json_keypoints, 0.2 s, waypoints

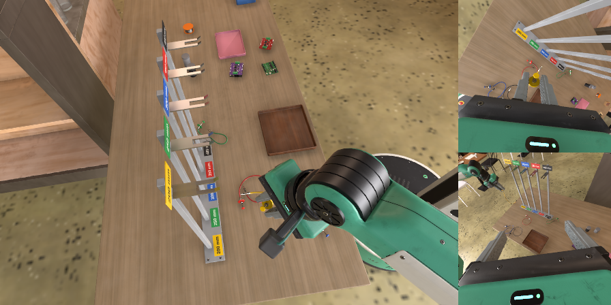R 572 -74 628, 21 83 -52, 97 -25 -1, 110. L 467 576 342, 43 0 -90, 81 -43 39, 21. Camera 415 732 829, 30 -39 -87, -87 -49 -8
{"right": {"points": [547.6, -173.1, 690.4, 509.3, -58.0, 628.0, 635.3, -90.0, 627.0]}, "left": {"points": [415.1, 576.0, 450.4, 483.9, 567.3, 350.3, 450.4, 584.9, 334.2]}}

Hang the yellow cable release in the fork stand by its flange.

{"right": {"points": [547.6, -173.3, 690.1, 509.3, -58.1, 627.9, 635.3, -90.1, 626.8]}, "left": {"points": [420.2, 567.9, 472.2, 488.8, 566.2, 371.9, 459.5, 587.4, 358.9]}}
